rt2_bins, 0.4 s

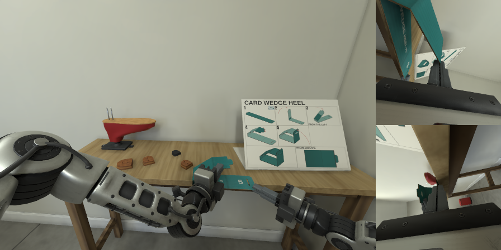R 511 -286 1, 79 61 -1, 0 -1 -100, 1. L 531 -156 79, 78 -62 5, 2 10 99, 1. Base. Camera 133 -10 371, 94 -10 -33, -10 -99 0

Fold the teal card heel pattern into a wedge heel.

0 128 133 150 69 139 127 255 128 129 127 148 124 128 255 128 128 128
